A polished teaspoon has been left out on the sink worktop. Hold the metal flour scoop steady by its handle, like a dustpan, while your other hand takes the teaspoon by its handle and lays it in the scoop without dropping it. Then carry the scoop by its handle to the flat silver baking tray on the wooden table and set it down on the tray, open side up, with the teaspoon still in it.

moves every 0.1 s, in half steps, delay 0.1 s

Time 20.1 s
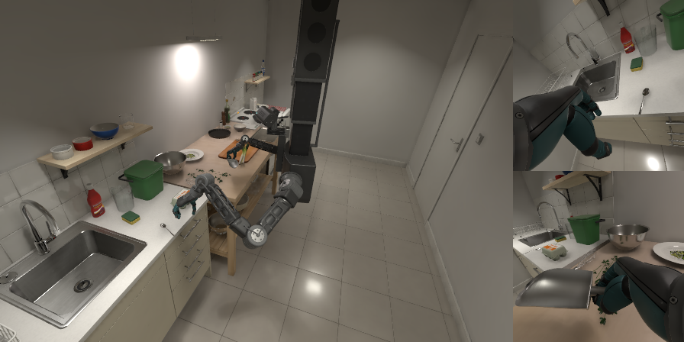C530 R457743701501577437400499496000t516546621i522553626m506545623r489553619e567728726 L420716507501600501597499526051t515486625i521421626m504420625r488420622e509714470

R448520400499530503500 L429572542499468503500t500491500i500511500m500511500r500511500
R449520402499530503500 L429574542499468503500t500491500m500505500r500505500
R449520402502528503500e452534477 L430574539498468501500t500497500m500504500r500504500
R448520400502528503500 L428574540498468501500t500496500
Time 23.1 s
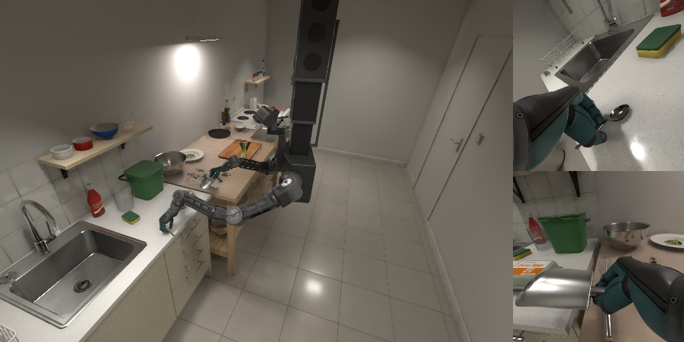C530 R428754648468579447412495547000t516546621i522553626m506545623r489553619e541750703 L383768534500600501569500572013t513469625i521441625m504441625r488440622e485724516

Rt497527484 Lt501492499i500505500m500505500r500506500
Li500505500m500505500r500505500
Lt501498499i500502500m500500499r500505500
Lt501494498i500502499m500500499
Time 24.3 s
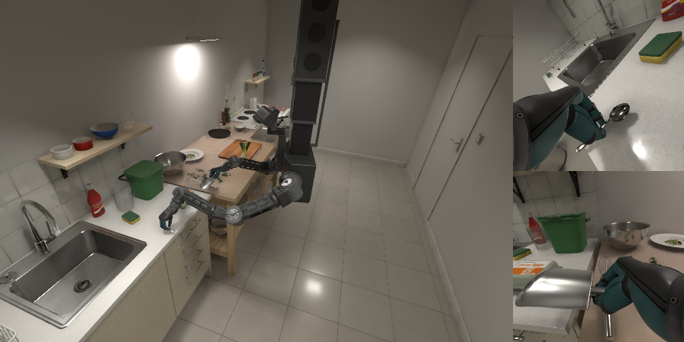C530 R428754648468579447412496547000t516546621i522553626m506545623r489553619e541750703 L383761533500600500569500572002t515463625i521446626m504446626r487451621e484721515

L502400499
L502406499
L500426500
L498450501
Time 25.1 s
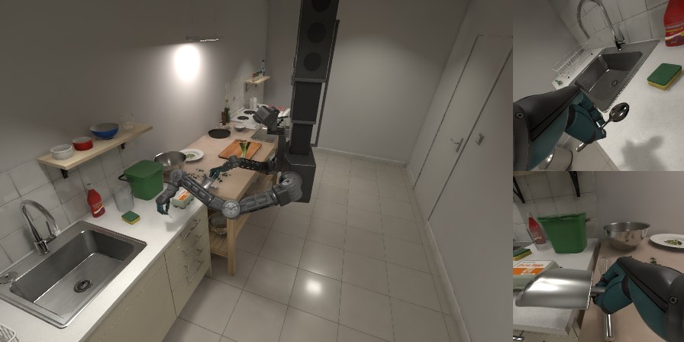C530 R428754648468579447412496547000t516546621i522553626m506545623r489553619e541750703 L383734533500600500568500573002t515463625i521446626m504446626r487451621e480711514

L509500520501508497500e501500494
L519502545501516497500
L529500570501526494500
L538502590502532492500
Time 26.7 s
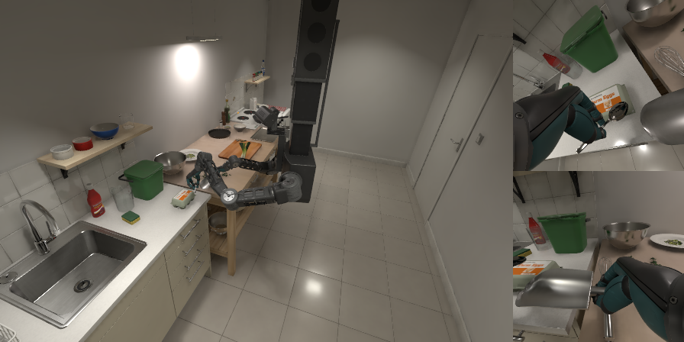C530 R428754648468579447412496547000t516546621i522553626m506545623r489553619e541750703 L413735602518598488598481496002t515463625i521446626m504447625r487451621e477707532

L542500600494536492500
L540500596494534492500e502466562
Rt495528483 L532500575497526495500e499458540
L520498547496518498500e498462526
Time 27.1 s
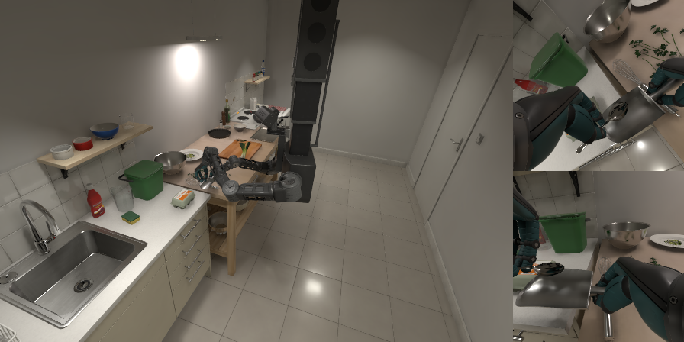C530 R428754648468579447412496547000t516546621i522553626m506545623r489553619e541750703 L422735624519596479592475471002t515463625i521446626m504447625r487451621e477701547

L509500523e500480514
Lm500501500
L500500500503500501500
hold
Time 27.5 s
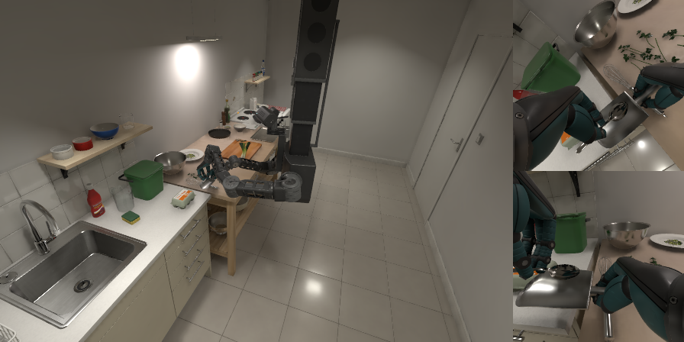C530 R428754648468579447412496547000t516546621i522553626m506545623r489553619e541750703 L424735627519595477591474467002t515463625i521446626m504446625r487451621e477698550

hold
hold
hold
L500510500
L501522502e499500498
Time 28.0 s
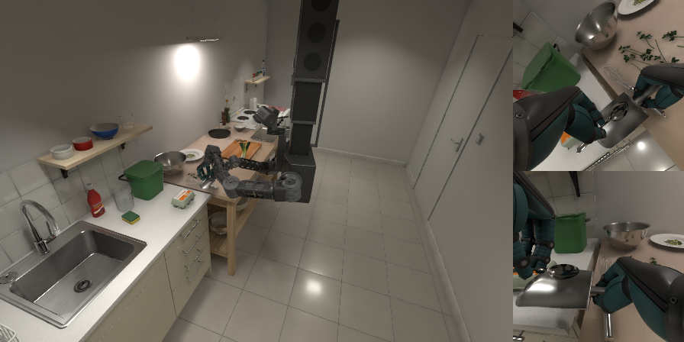C530 R428754648468579447412495547000t516546621i522553626m506545623r489553619e541750703 L424735627519596478591475467002t515463625i521446626m504446625r487451621e477699549

L502536503e498498497
L501542504e498496494
L499540503e498496497
L501528502e497496499
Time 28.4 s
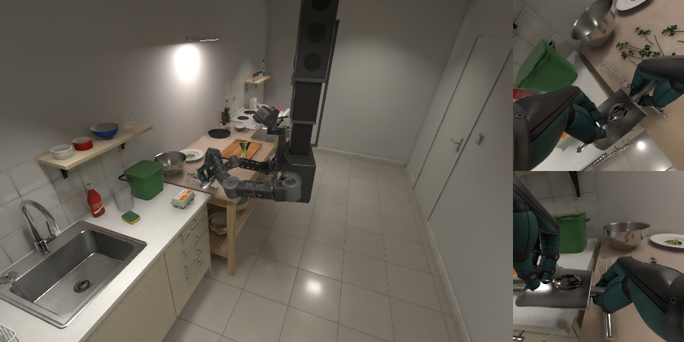C530 R428754648468579447412496547000t516546621i522553626m506545623r489553619e541750703 L424742627519596477591474467002t515463625i521446626m504446625r487451621e477699548

Rt494528483 L500518500e497496499
L500512500t500496499e497494499
Lt500499500i500501500m500501500
Lt500501500i500499500m500499500r500499500
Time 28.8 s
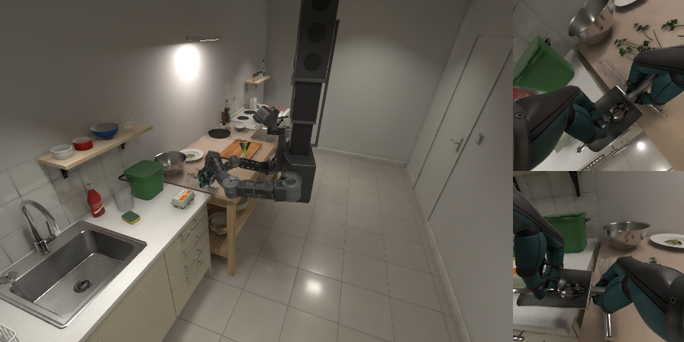C530 R428754648468579447412496547000t516546621i522553626m506545623r489553619e541750703 L424746627519596477591475467002t515463625i521446626m504446625r487451621e477698547

Lt500503500i500497500m500496500r500496500
Rt497528483i497478489 Lt500505500i500495500m500494500r500494500
Lt500504499i500494499m500494500r500491500
Lt500501499r500492500
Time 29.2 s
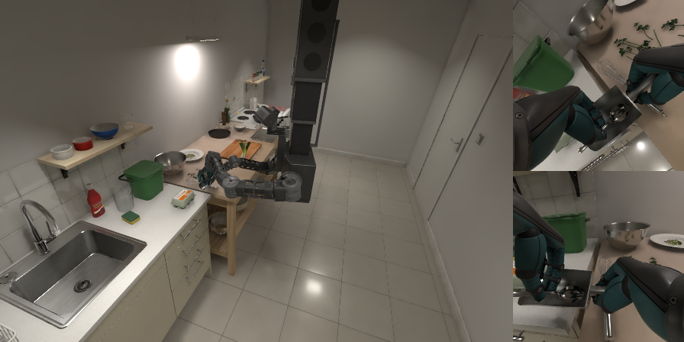C530 R428754648468579447412496547000t516547621i522552626m506545623r489553619e541750703 L424746627519596478591475467009t515467625i521443626m504443625r487447621e477698547

Ri497480490 Li500498500m500499500
Lt500499500
Ri497479490
Lt500499500
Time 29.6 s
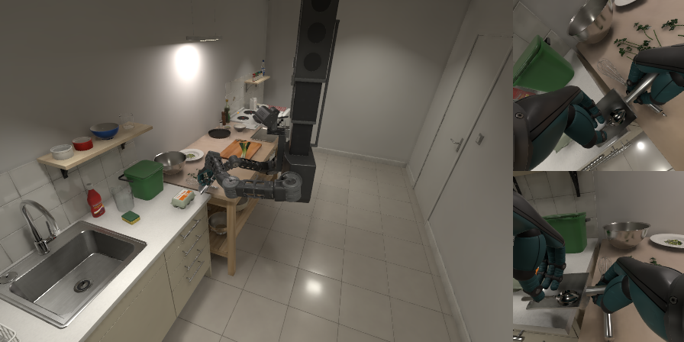C530 R428754648468579447412496547000t516547621i521553626m506545623r489553619e541750703 L424746627519596478591474467013t515468624i521439626m504439625r487439621e477698547

Ri498478489
hold
L500498500
L500488500
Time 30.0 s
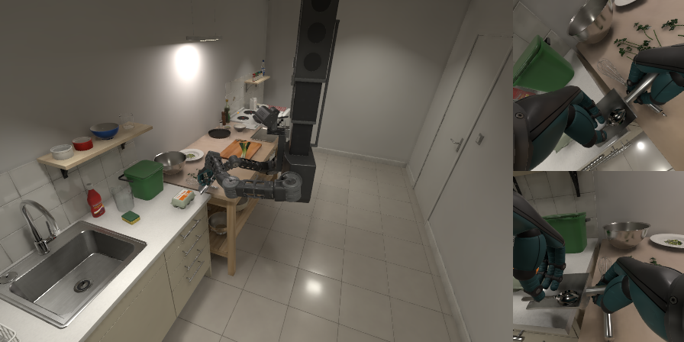C530 R428754648468579447412496547000t516547621i521553626m506545623r489553619e541750703 L424746627519596478591474467013t515467624i521439626m504439625r487439621e477698547

L499476498e496476501
R500498500498500501500 L498454494e494458495
R499498503497500502500 L496434488e495458489
R499498503495500506500 L496420476e493458483
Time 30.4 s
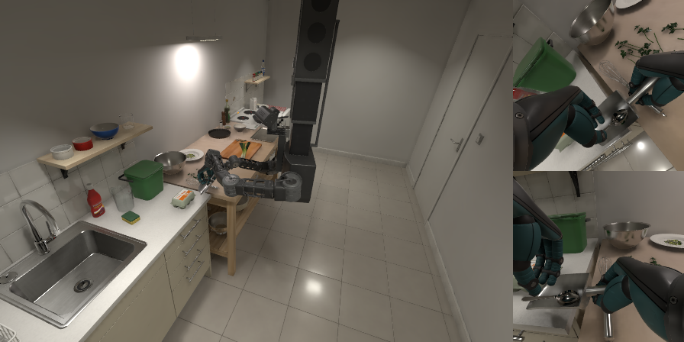C530 R428754648468579447412495547000t516547621i521553626m506545623r489553619e541750703 L424741627519596478591475467012t515467624i521439626m504440625r487439621e476693546

R502498503491500508500 L497418461
R502496503488500511500 L510438434505494504500
R501494504486500512500 L526462414510488508500
R501498502486500512500t496528483 L534482401511486509500
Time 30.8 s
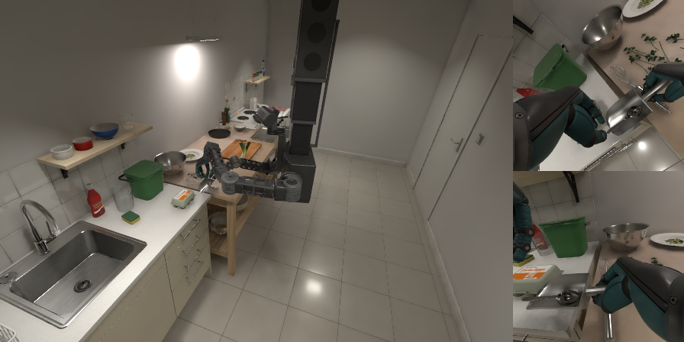C530 R427753649464573443412493547000t516547621i521553626m506545623r489553619e545751703 L424726619517596479592476468012t515467624i521439626m504440625r487439621e475686538

R500496507487500514500 L536488402510486510500
R495490525491500511500 L536492402508486509500e521508383
R489484547493500507500 L538492403510486508500
R480478570495498503500 L538490403511486509500
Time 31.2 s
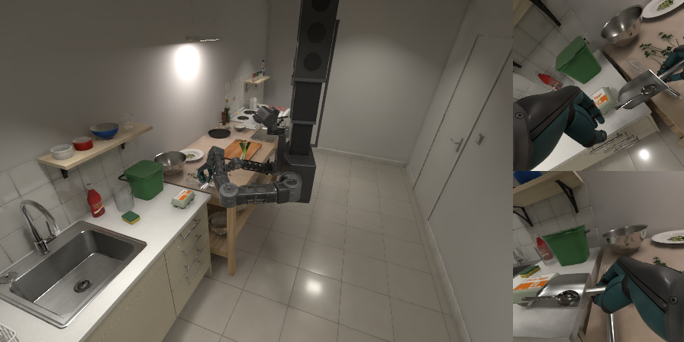C530 R427752651458565437413490548000t516547621i521553626m506545623r489553619e550751704 L431722598511599488596486476012t515467624i521439626m504440625r487439621e477689512

R474476589 L536492402510486510500
R472474597498496501500 L536492404510486510500
R472474597 L535490410507486510500
R472474597500498500500 L528494427505490507500e549498427
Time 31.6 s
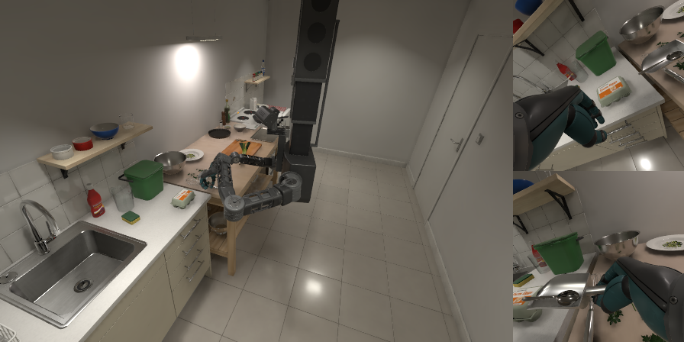C530 R422747668458563434412489546000t516547621i521553626m506545623r489553619e549743713 L439720578504600497599496485012t515467624i521439626m504440625r487439621e486691490

R472472597500498500500 L517496451503494505500
R471472598 L508498477
R471474598500498500500 L503498493500498500500
R472474597500498500500
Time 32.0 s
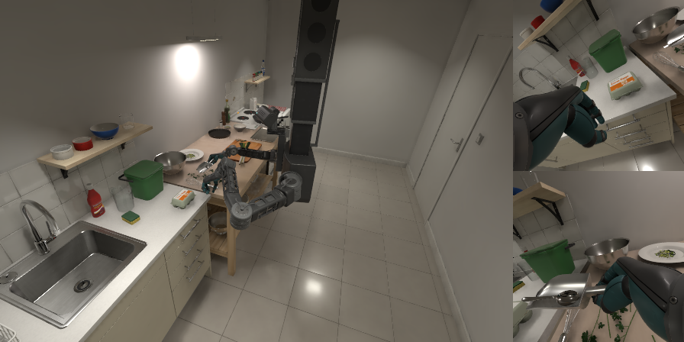C530 R416741688459562433411489545000t516547621i521553626m506545623r489553619e547733721 L443719567499600500600501491012t515467624i521439626m504440625r487439621e494691479

R472474597498498501500
R474476596498498501500
R475476593500498500500
R477478582500498500500
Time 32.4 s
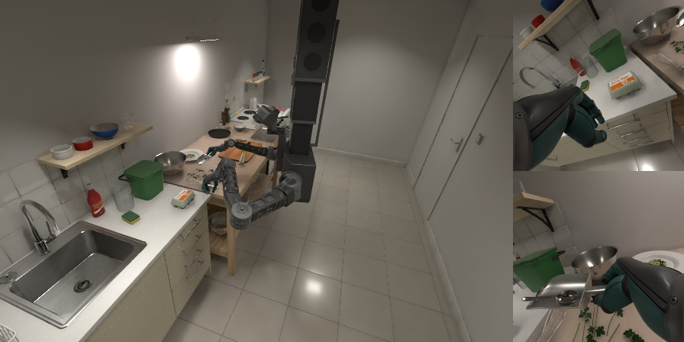C530 R410735711461562432410489542000t516547621i521553626m506545623r489553619e538727721 L443719567500600500600500491012t515467624i521439626m504440625r487439621e494691479

R479480568500498500500
R486488546
R492492527500500500500
R496498512
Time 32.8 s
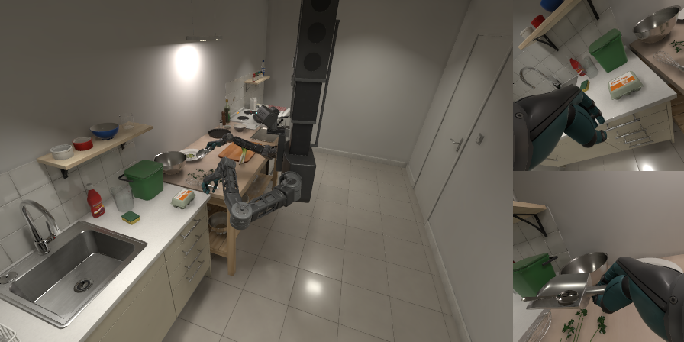C530 R406732723462562431409489541000t516547621i521553626m506545623r489553619e532725720 L443719567500600500600500491012t515467624i521439626m504440625r487439621e494691479

Ri498479490
hold
hold
B500499499
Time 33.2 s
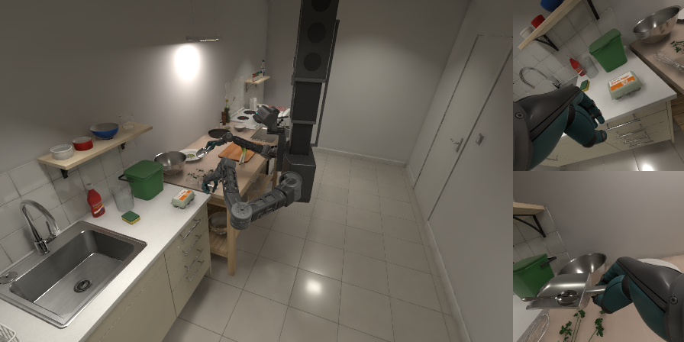C530 R406732724462562431409489541000t516547621i521553626m506545623r489553619e531724720 L443719567500600500600500491012t515467624i521439626m504440625r487439621e494691479

B498494497
B496488494
L502502503 B495480491
B494473488
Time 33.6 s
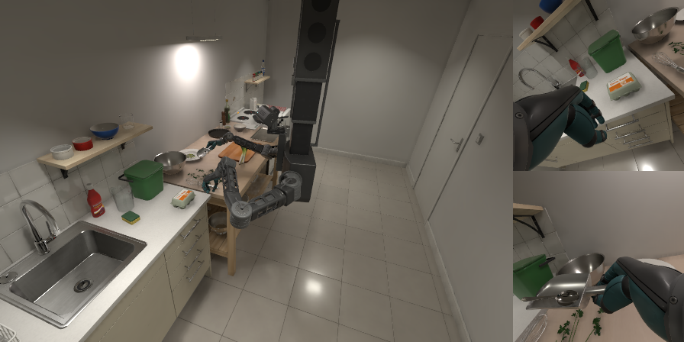C530 R408732727461562432410489542000t516547621i521553626m506545623r489553619e533724723 L443719570500600500600500490012t515467624i521439626m504440625r487439621e494691482

B491467485
B490461482
R504500502 B490454479
B489449477
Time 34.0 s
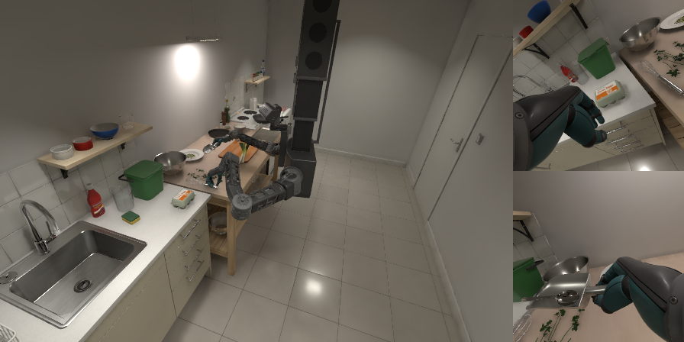C530 R420732751458562434412490546000t516547621i521553626m506545623r489553619e546724743 L448719591500600500599500485012t515467624i521439626m504440625r487439621e493691504

B489444475
B489439473
B489435471
B491432470
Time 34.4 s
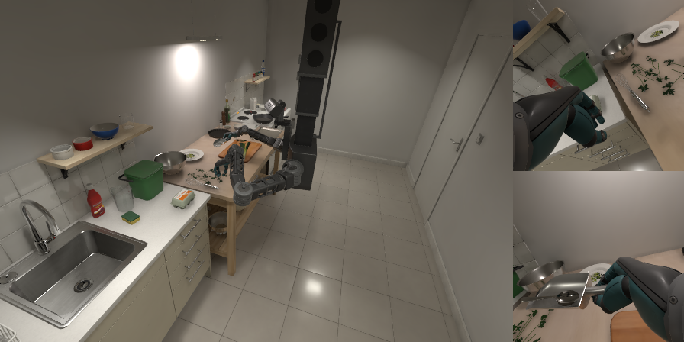C530 R436732781453562437415489552000t516547621i521553626m506545623r489553619e560724762 L453719620500600500598500479012t515467624i521439626m504440625r487439621e493691527

B492429469
B493427468
B495426467
B496426467
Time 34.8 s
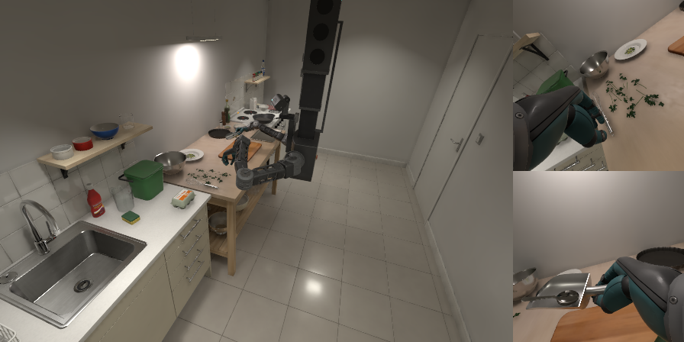C530 R460732822448562441420489560000t516547621i521553626m506545623r489553619e581724792 L462719661500600500595500470012t515467624i521439626m504440625r487439621e493691564

B498426468
B501427469
B502429469
B503432470
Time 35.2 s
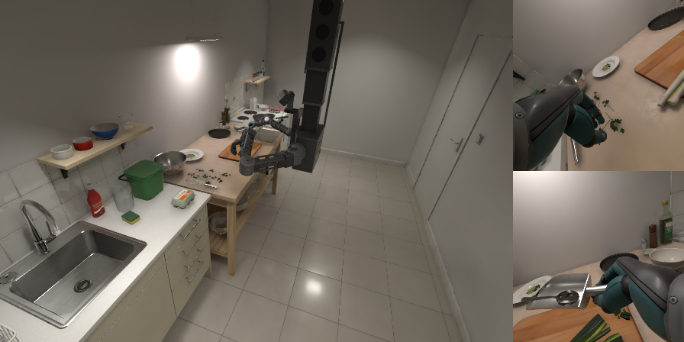C530 R486732864442562447426489567000t516547621i521553626m506545623r489553619e603724822 L473719703500600500592500461012t515467624i521439626m504440625r487439621e494691603

B504436471
B505440473
B507445475
B507450478
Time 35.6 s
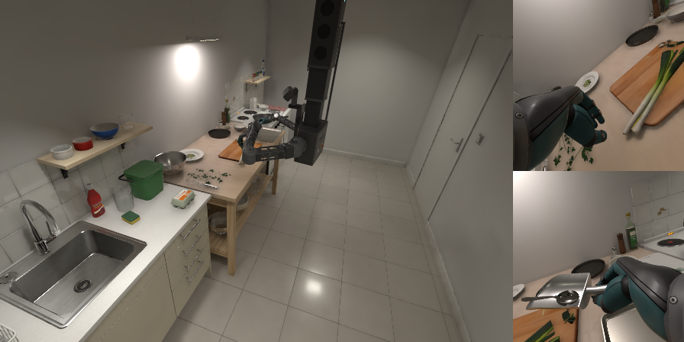C530 R510732900438562452432489573000t516547621i521553626m506545623r489553619e624724847 L484719740500600500588500453012t515467624i521439626m504440625r487439621e496691639

B506455480
B506462483
B506468485
B505475488
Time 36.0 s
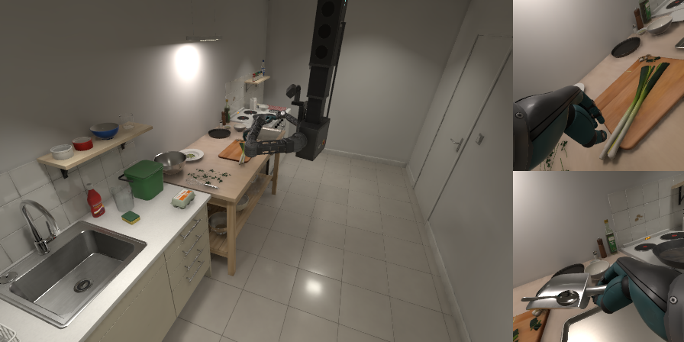C530 R528732924435562455437489577000t516547621i521553626m506545623r489553619e638724865 L492719766500600500585500448012t515467624i521439626m504440625r487439621e498691664

B504481492
B503489495
hold
hold
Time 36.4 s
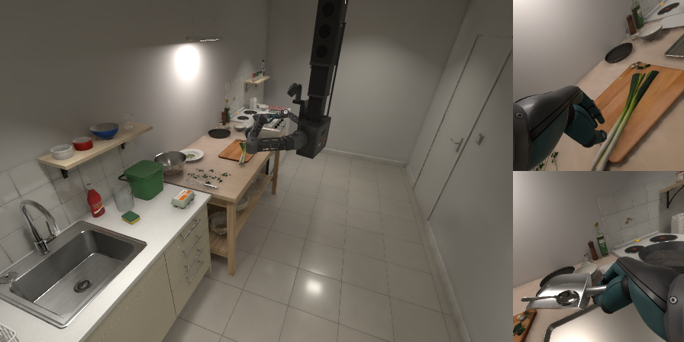C530 R536732934434562457439489578000t516547621i521553626m506545623r489553619e644724872 L495719778500600500584500446012t515467624i521439626m504440625r487439621e499691676

hold
hold
hold
hold
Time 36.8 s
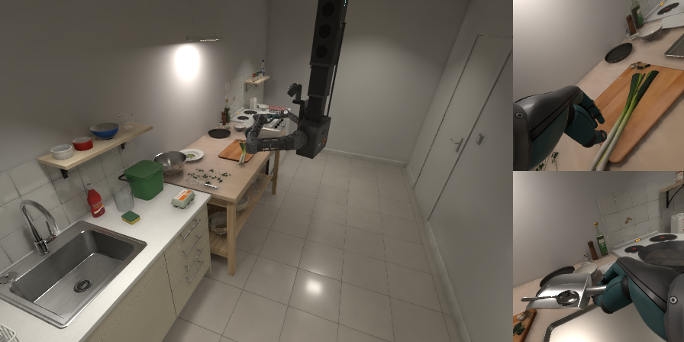C530 R535732934434562457439489579000t516547621i521553626m506545623r489553619e644724872 L495719777500600500584500446012t515467624i521439626m504440625r487439621e499691676

hold
R504520502502500499500
R508542504502500496500
R511570505504500495500
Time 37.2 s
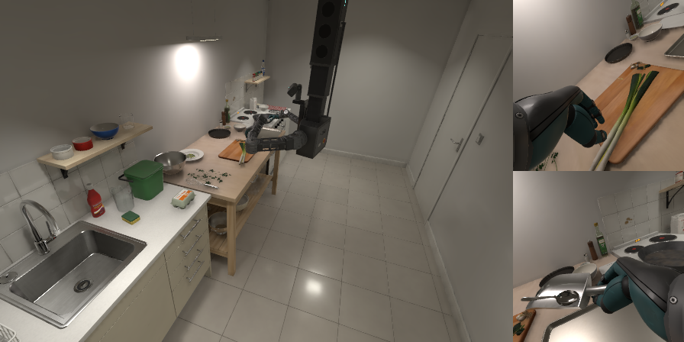C530 R536733934434562458439489578000t516547621i522553626m506545623r489553619e644725872 L495719778500600500584500446012t515467624i521439626m504440625r487439621e499691676

R515586507507500493500
R516596509506500491500
R514592510508502490500
R510570508513502486500
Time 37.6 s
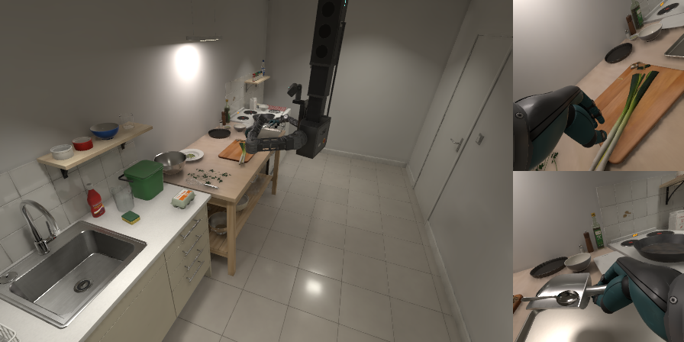C530 R539750936438567460438489578000t516547621i522553626m506545623r489553619e644729870 L495719777500600500584500446012t515467624i521439626m504440625r487439621e499691676

R505546504517500483500
R502528503521500481500
R501522502522500480500
R501514502522500480500
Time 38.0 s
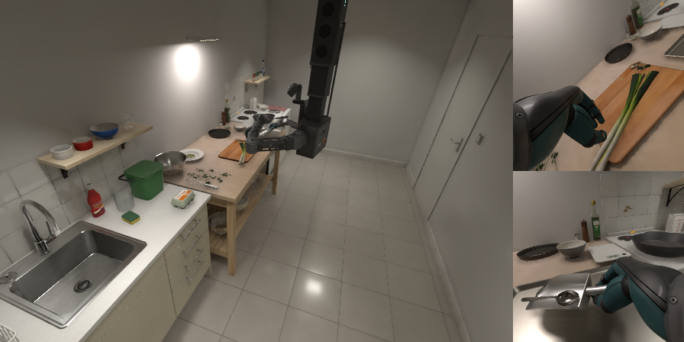C530 R540762937446578469438487577000t516547621i522553626m506545623r489553619e644730869 L495719778500600500584500446012t515467624i521439626m504440625r487439621e499691676

R499506503521500481500
R499502503521500481500t495528483
R498502501521500481500
R498502501521500481500
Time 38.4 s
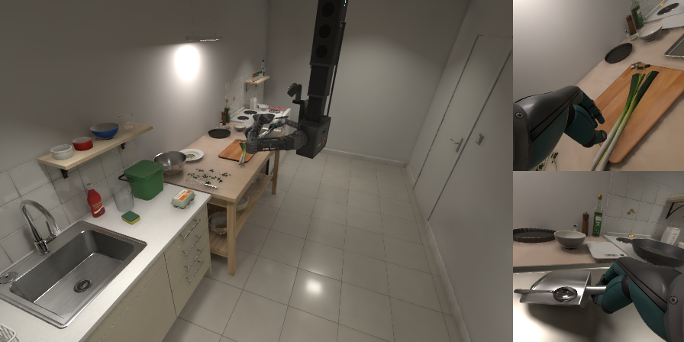C530 R541765938460590484435484575000t516547621i522553626m506545623r489553619e646728870 L495719778500600500584500446012t515467624i521439626m504440625r487439621e499691676

R499502503520500479500t495528482
R499502503521500481500
R498502501521500481500
R499502498516498484500
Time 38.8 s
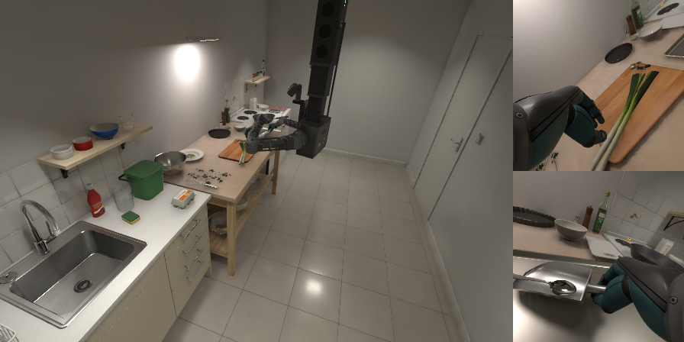C530 R541766940471596497433483572000t516547621i522553626m506545623r489553619e645727871 L495719778500600500584500446012t515467624i521439626m504440625r487439621e499691676

R500502500510498490500e501492504
hold
R501498502502500499500
hold
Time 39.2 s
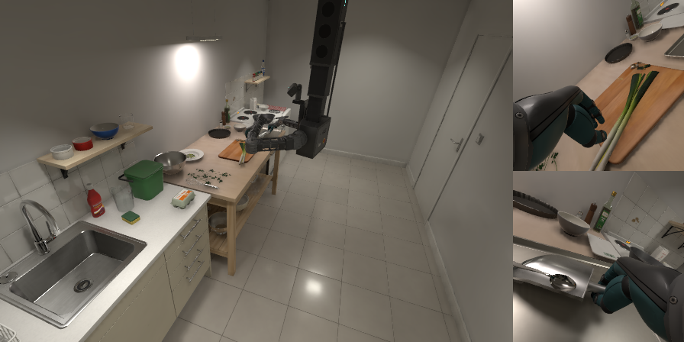C530 R541766940479598505431482570000t516547621i522553626m506545623r489553619e645726872 L495719778500600500584500446012t515467624i521439626m504440625r487439621e499691676

hold
R500500500
Rt498521488i498484493m499494496
Rt498508497i499495498m500498499
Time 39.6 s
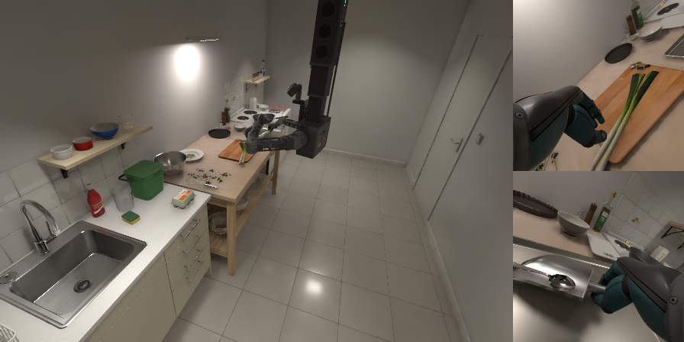C530 R542766940479598505431482570000t516547621i522553626m506545623r489553619e645725872 L495719778500600500584500446012t515467624i521439626m504440625r487439621e499691676

Rt500499500i500501500m500501500r500501500
Rt500497500i500502500m501503500r500504500
Rt499495500i500504499m501505500r500506500
Rt498479502i500516500m501518503r500513501
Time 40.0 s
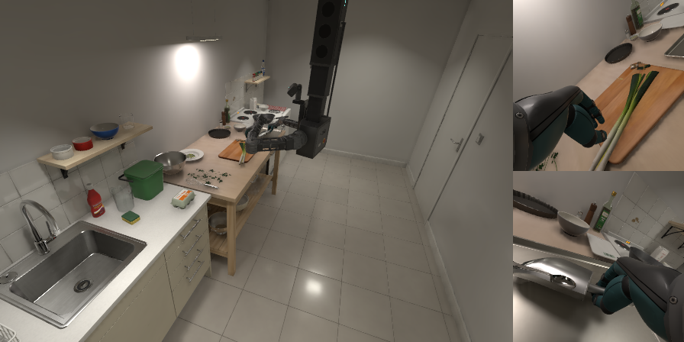C530 R542766940479598505431482570000t517545621i522556626m506546623r489556619e645725872 L495719778500600500584500446012t515467624i521439626m504440625r487439621e499691676

R500500500t498479503m500521502r499516502
Rt498483502i500511499m499514501r499510502
Rt499492501i499503499m498510500r499504501
Rt500497500m498506500r500501500
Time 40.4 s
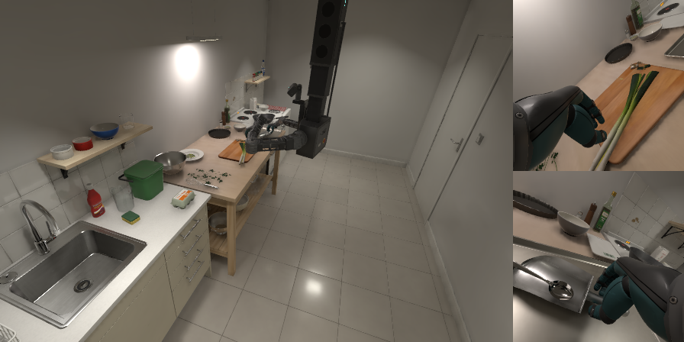C530 R541766940479598505431482570029t515524624i522571626m506566625r488571621e645725872 L495719778500600500584500446012t515467624i521439626m504440625r487439621e499691676

Rt500499500
Rm499501500
hold
R500490500
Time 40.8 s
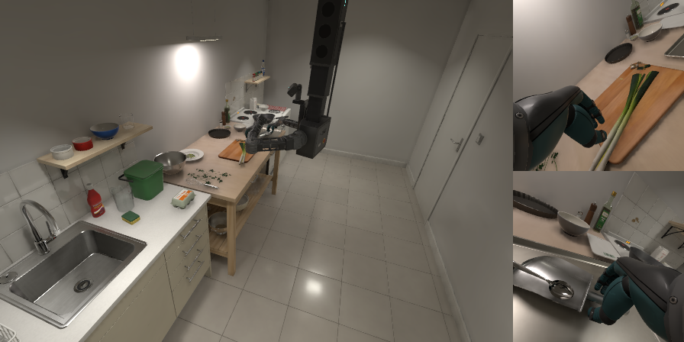C530 R541766940479598505431482570034t515522624i521572625m504571625r488572621e645725872 L495719778500600500584500446012t515467624i521439626m504440625r487439621e499691676

R500478500t500494500i500506500m500507500r500507500
R500456500
R499438498t500494500i500505500
R502422489t500491500i500508500m500508500r500508500
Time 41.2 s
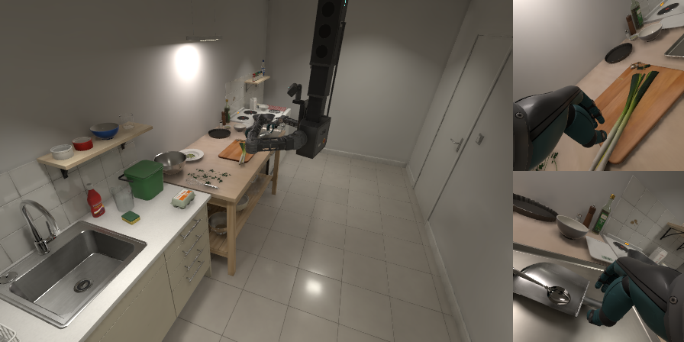C530 R542760940479598505431482570045t515517624i521577625m504578625r488578621e646724872 L495719778500600500584500446012t515467624i521439626m504440625r487439621e499691676

R508416477
R515420463
R520426452m500501500
R520428447
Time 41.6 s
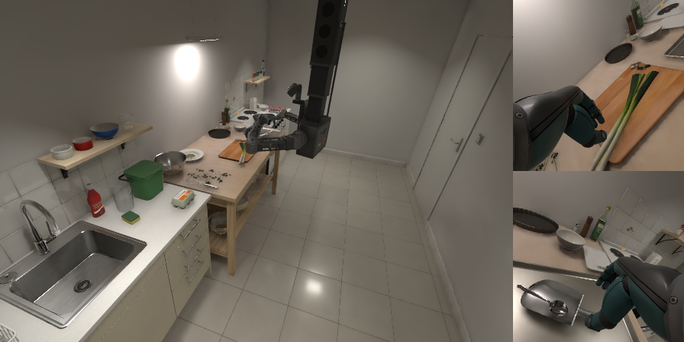C530 R544743934479598505432482570060t515509624i521584625m504584625r488585621e650719874 L495719778500600500584500446012t515467624i521439626m504440625r487439621e499691676

R518430449
R514446461
R511466473
R505482487
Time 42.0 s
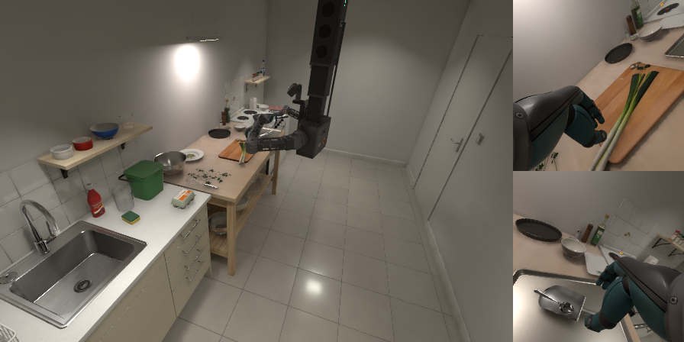C530 R548730925479598505432482571060t515509624i521584625m504584625r488585621e657714875 L495719778500600500584500446012t515467624i521439626m504440625r487439621e499691676

hold
hold
hold
hold
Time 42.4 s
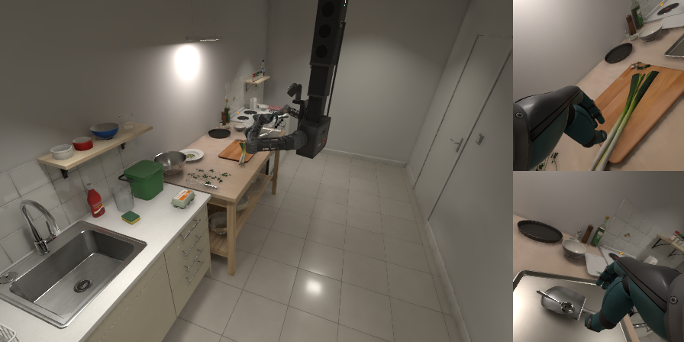C530 R548729924479598505431482571060t515509624i521584625m504584625r488585621e658713876 L495719778500600500584500446012t515467624i521439626m504440625r487439621e499691676

hold
hold
hold
hold
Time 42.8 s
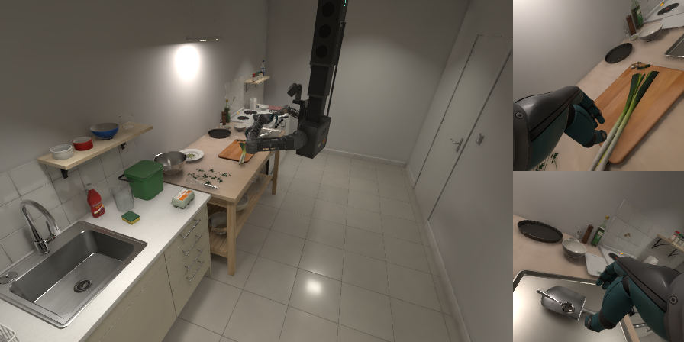C530 R548729924479598505431482571060t515509624i521584625m504584625r488585621e658713876 L495719778500600500584500446012t515467624i521439626m504440625r487439621e499691676

hold
hold
hold
hold
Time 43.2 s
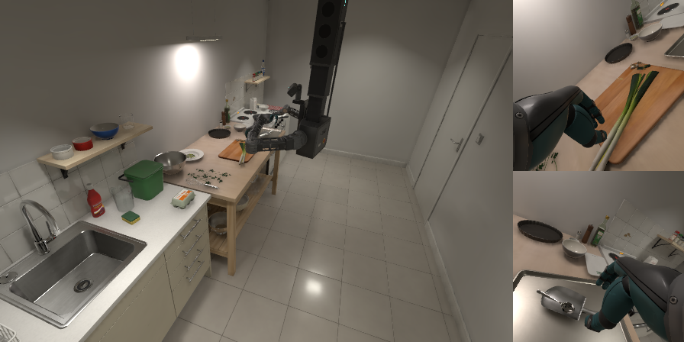C530 R548729924479598505431482570060t515509624i521584625m504584625r488585621e658713876 L495719778500600500584500446012t515467624i521439626m504440625r487439621e499691676

done
